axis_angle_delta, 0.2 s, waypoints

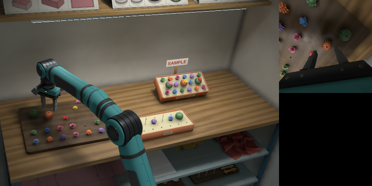R 801 451 92, 0 -1 -100, 57 82 -1, 55. Base. Camera -756 440 1190, 81 -24 -54, -22 -97 10

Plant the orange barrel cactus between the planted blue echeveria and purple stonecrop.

position: 0.2 0.8 -1.6; rotation: 0.94 -0.31 -0.15 0.4
base: 0.0 0.0 0.0
